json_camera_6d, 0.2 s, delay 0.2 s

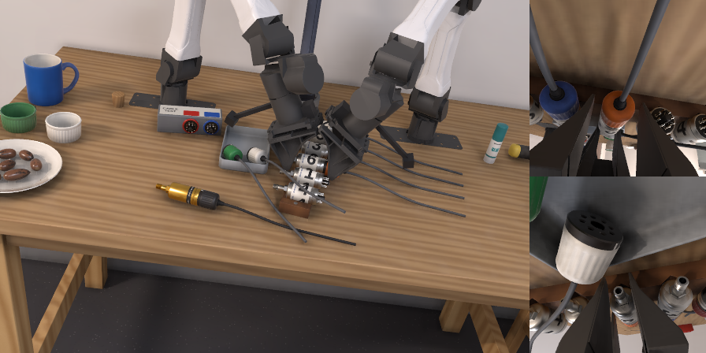R 45 -30 1178, 35 85 40, 25 -50 83, 25. L 142 -15 1159, -65 56 52, -24 49 -83, 50. Camera 637, 13 -83 -55
{"right": {"position": [0.045, -0.030, 1.178], "rotation": [-0.900, 0.192, 0.391, 0.253, -0.499, 0.829], "gripper": 0.025}, "left": {"position": [0.142, -0.015, 1.159], "rotation": [0.724, 0.666, 0.182, -0.244, 0.493, -0.835], "gripper": 0.050}}

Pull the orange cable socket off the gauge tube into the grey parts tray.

{"right": {"position": [0.047, -0.022, 1.183], "rotation": [-0.900, 0.192, 0.390, 0.252, -0.501, 0.828], "gripper": 0.025}, "left": {"position": [0.138, -0.009, 1.163], "rotation": [0.724, 0.666, 0.182, -0.244, 0.493, -0.835], "gripper": 0.050}}
